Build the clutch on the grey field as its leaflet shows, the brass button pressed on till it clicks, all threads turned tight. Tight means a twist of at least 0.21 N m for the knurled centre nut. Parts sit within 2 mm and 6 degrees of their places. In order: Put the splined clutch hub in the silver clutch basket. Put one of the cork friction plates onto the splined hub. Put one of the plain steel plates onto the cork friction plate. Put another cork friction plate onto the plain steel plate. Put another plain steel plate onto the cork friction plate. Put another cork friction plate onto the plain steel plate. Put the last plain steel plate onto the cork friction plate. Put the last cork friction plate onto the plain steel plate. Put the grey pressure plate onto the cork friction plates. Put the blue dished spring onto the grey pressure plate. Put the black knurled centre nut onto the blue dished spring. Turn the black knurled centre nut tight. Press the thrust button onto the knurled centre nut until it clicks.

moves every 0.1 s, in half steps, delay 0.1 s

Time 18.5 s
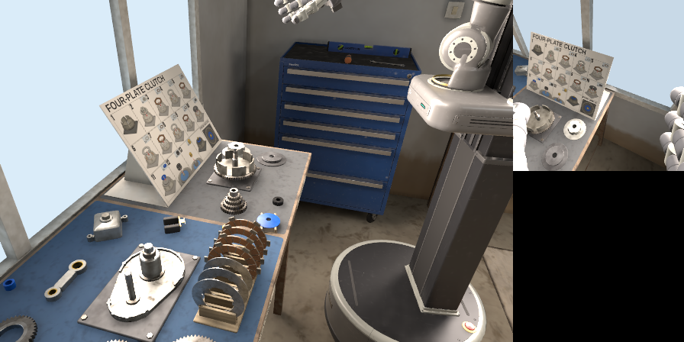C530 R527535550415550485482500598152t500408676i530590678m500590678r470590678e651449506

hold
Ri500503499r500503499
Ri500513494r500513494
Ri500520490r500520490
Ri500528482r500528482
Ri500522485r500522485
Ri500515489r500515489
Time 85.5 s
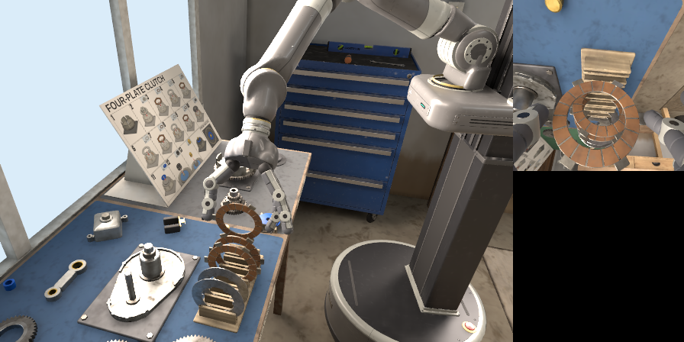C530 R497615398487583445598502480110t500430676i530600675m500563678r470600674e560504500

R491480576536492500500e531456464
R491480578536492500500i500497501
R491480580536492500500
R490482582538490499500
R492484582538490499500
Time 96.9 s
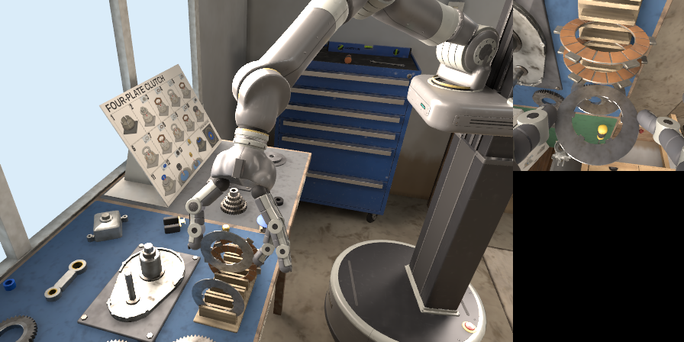C530 R494603369484587453598508480093t500440676i530601673m500556678r470604672e565507472

R523410552528494498500
R520420561530494498500e541440489
R519432571534492498500e539448489
R519444579536492498500
R514460589538492499500
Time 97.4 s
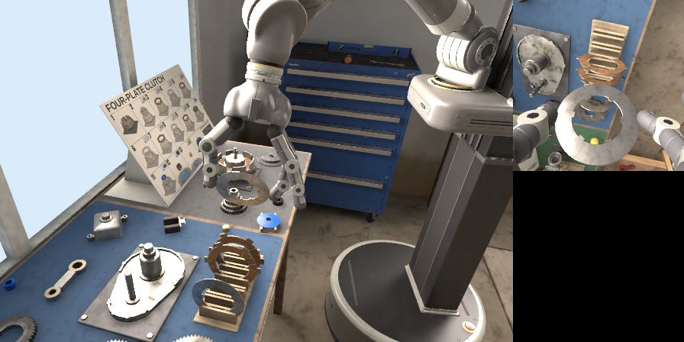C530 R500584385486596475599511489093t500440676i530600674m500556678r470601673e574493471

R509480597538492499500
R509496597538494499500
R505510599538494499500
R501520600538492499500
R499530600536492498500
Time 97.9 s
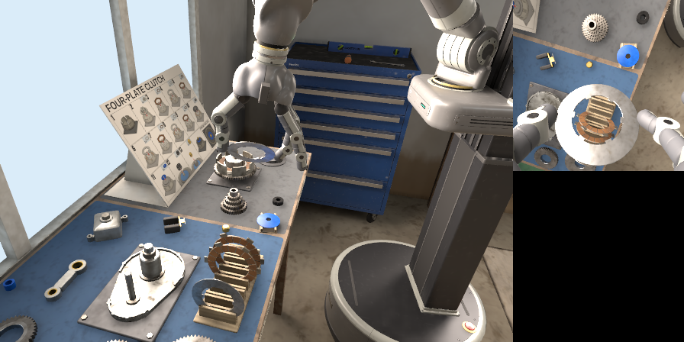C530 R502582414487599511599513502093t500440676i530600674m500556678r470601673e580485472

R497538598534494498500
R495544598534494498500
R491550596534492500500t500506500m500493500
R490552594534492500500t500501500i500516490m500503500r500516490
R491544574528494500500
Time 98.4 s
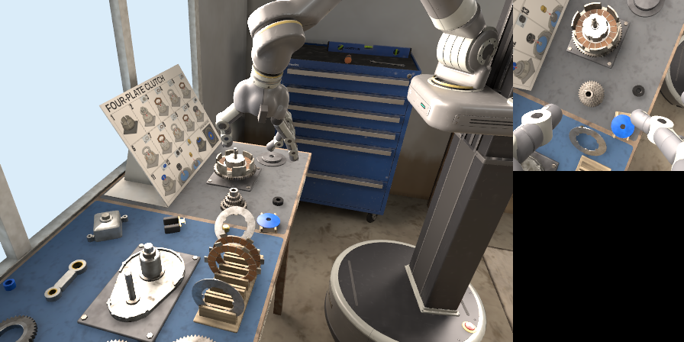C530 R500594441485591539599511512078t500446676i530603672m500548678r470603672e579487470

R496522536514498499500i500516489r500516489
Ri500513490r500513490
R500500500i500510492
hold
R500500500
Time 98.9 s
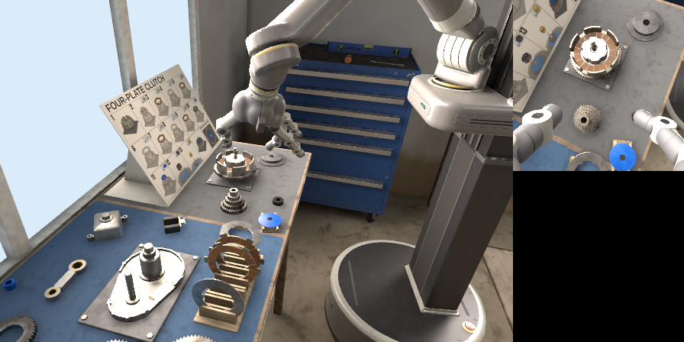C530 R500597446486588545599509514083t500446676i530624657m500552678r470624658e578489469

Rt500496501m500504501
Rt500485503m500511502
Rt500472503m500527502
Rt500468499m500528500
Rt500477498m500526498
Rt500486497m500515497
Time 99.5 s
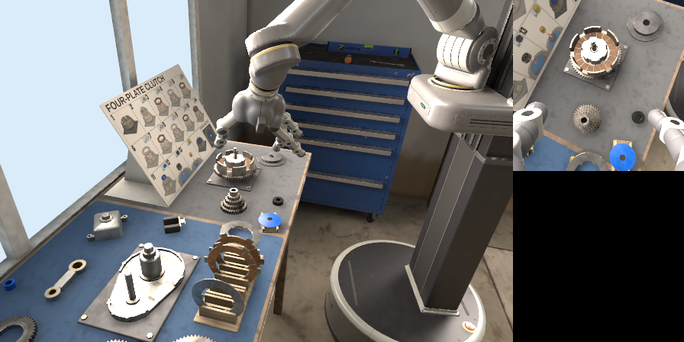C530 R500596446486588545599509514139t500417679i530625657m500579680r470624657e578489469

Rt500493498
Rt500498499
Rt500500499m500499500
R500506494496502500500t500508499m500490500
R503514484492504499500t500510499m500488500
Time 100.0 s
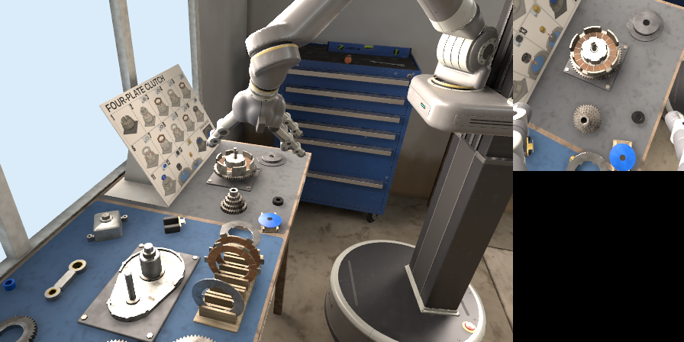C530 R500597446486588544599509513152t500410677i530625657m500589678r470624657e578489469

R503520478492506499500t500511499m500489499
R503522478492506499500t500509499m500490499
R503520478490506497500t500508500m500489500
R503520478490508497500t500506500m500488500
R503520478490506499500t500506500m500488500
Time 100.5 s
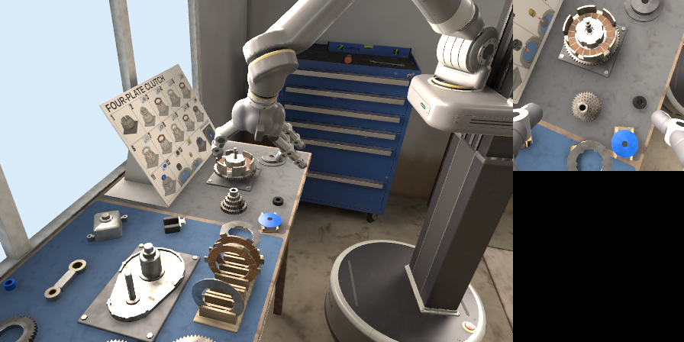C530 R501602440489592539599509508125t500424676i530625657m500572678r470624657e576492469

R505522478490506499500t500507500m500488500
R505522478490506499500t500508500m500488500
R503522478490506499500t500508500m500488500
R504520476490506499500t500509500m500488498
R504520476490506499500t500509500m500488493
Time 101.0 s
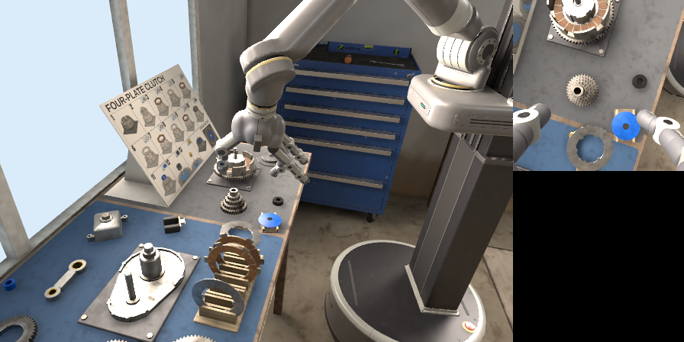C530 R502608433492595530600508500094t500434676i530625657m500552678r470624657e573496469

R503520478492506497500t500509500m500488488
R503522478492504497500t500510500m500487485
R504522476490506499500t500510500m500489489
R505520478490506499500t500510498m500490494
R505520478490506499500t500511492m500492498
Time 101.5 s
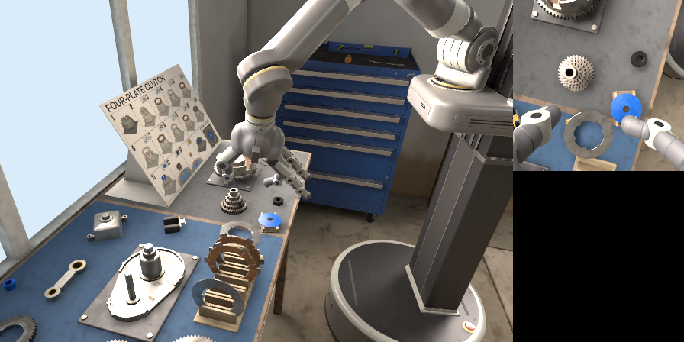C530 R503614426495597523600507493062t500447676i530625657m500532661r470624657e571500468

R503522478490506499500t500512486
R503522478490506499500t500512484
R503520478490506499500t500511488
R503520478492506497500t500509494
R503522478492506499500t500507498
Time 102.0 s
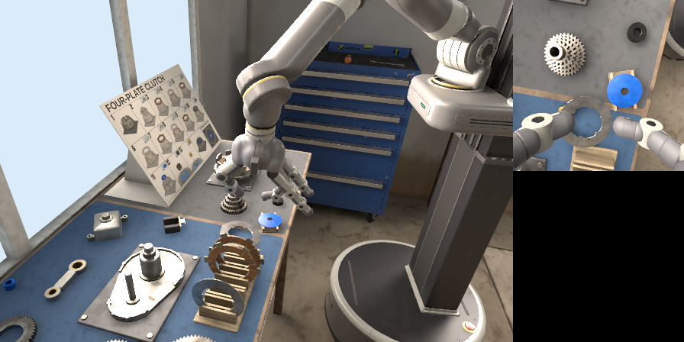C530 R504620420497599514599505487037t500466658i530625657m500525660r470624657e569504468

R503522478490506499500t500505500
R505520478490506499500t500494504i500499501m500497499r500499501
R503520478490506499500t500502501i500500499m500500499r500500499
R503522478490506499500i500500499m500501500
R503520480490504499500i500501499m500501500r500501499
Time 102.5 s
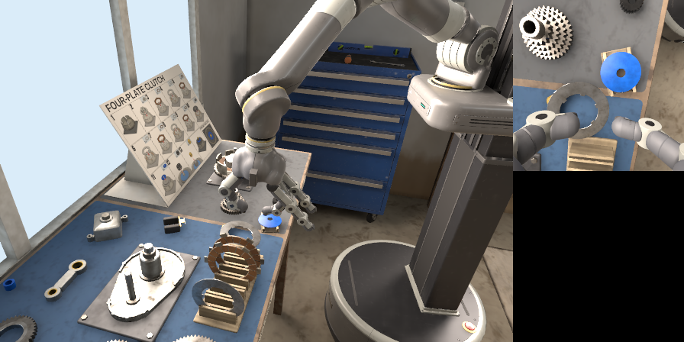C530 R505627413499600506598502480032t500469659i530624657m500524660r470623658e567507468

R505516482490504499500t500503499
R505512486494504498500
R501508492496504500500
R500504496
R502502500498500500500
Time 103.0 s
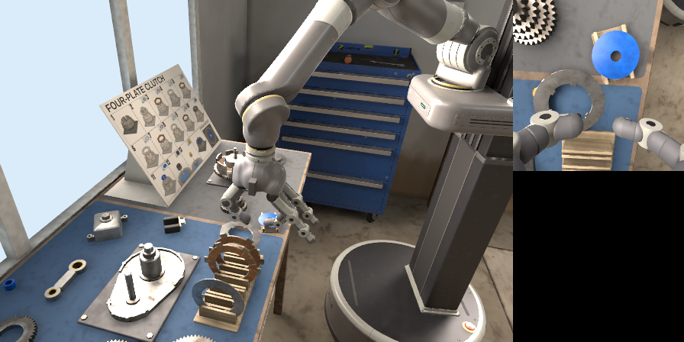C530 R506630409500600500597500476030t500472658i530625656m500525660r470625657e566509469

R500500500
hold
hold
R500512500
R500532502500498500500
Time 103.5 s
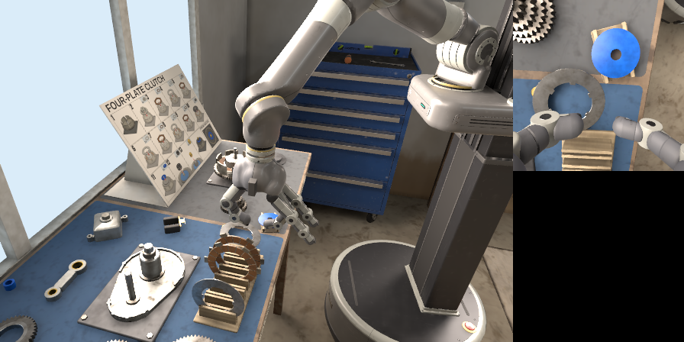C530 R506630409500600500597500477030t500472658i530625656m500525660r470625657e565509469

R500540502
R500534502500498500500
R500526500
R498518500
R500514500
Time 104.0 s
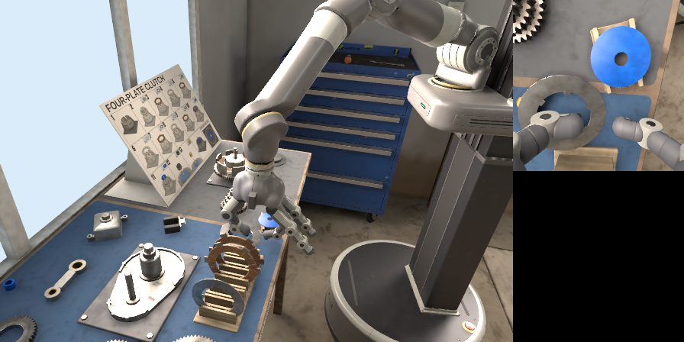C530 R506640409500600500598500478030t500472658i530625656m500525660r470625657e563516468

R502510500
R500506500
hold
R500500502
Rt500501500m500499501
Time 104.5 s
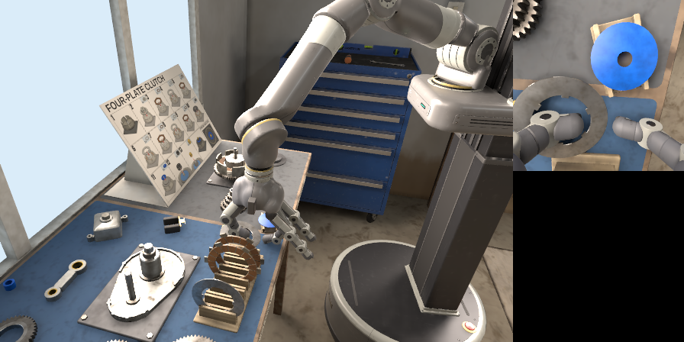C530 R506642409500600500598500478030t500472658i530625656m500525660r470625657e563517468

Rt500504500m500495501
R500500500m500495500
Rt500505500m500494500
Rm500494500
Rt500503500m500495500
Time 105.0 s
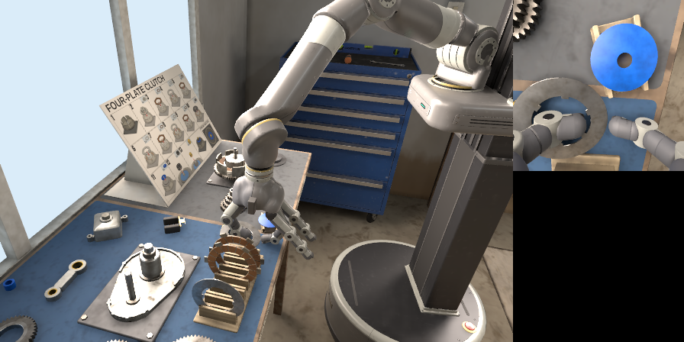C530 R506642409500600500598500478020t500476658i530625656m500520660r470625657e563517468

Rt500503500m500494500
Rt500504499m500494499
Rt500504499m500494499
Rt500500499m500498499
Rt500503498i500496504m500494496r500496503
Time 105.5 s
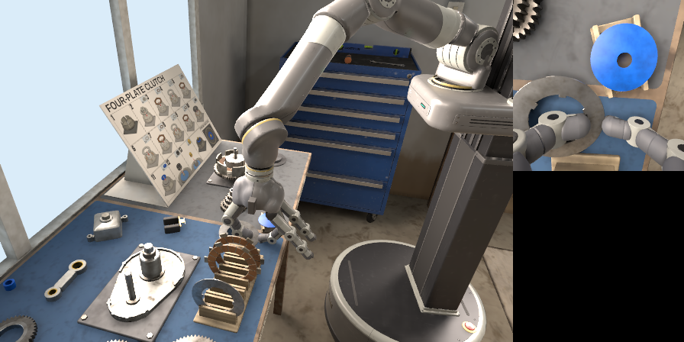C530 R506642409500600500598500478011t500480658i530625656m500514661r470625657e563517468

Rt500504497i500493506m500491494r500493506
Rt500503498i500493506m500494496r500493506
Rt500503499i500492506m500493496r500492506
Ri500492506r500492506
Ri500492506r500492506
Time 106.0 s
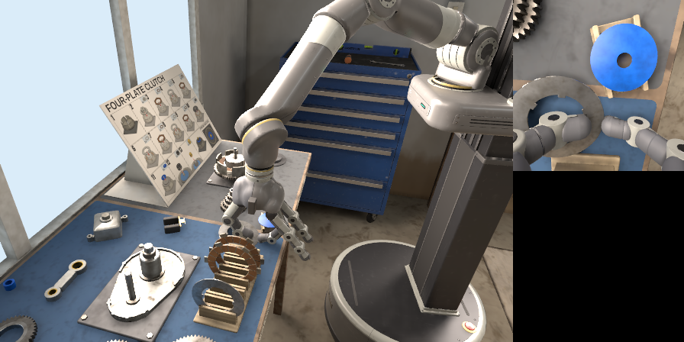C530 R506642409500600500598500478010t500480657i530617664m500513660r470616664e563517468

Ri500492505r500492505
Ri500492505r500492505
R500496500i500492505r500492505
R500494500i500492505r500492505
R500490500i500492504r500492504
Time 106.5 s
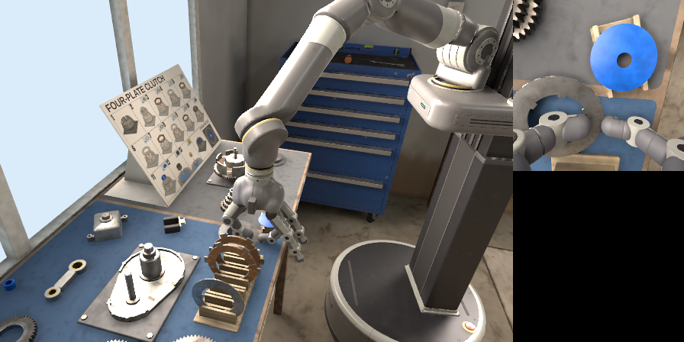C530 R506641409500600500598500478010t500480657i530606671m500513660r470605671e563516468

R500486500
R500482500t500502500i500499500m500494497r500499500
R500480500i500502499r500503498
R500478500t500503499i500504498m500495498r500505498
R500478500
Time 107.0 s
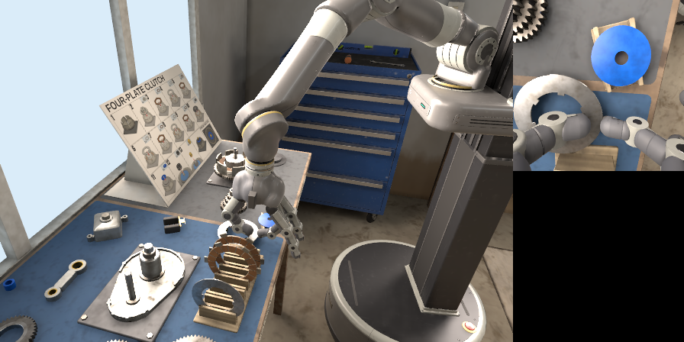C530 R506637409500600500598500478009t500479659i530600674m500512660r470599674e564513469

R500484500i500504498m500496498r500503498
R502490502i500504498r500503498
Ri500505497r500504497
R500498500i500505497r500505497
Ri500505497r500505497
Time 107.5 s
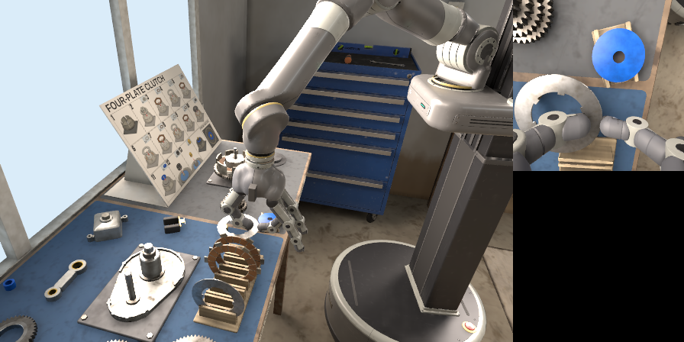C530 R506634409500600500598500478009t500479659i530605671m500512660r470605671e564512469

Ri500505497r500505497
R502498502i500504497r500504497
R516488523500508500500i500503498r500504498
R539472551500522500500i500502498
R549466572500528500500
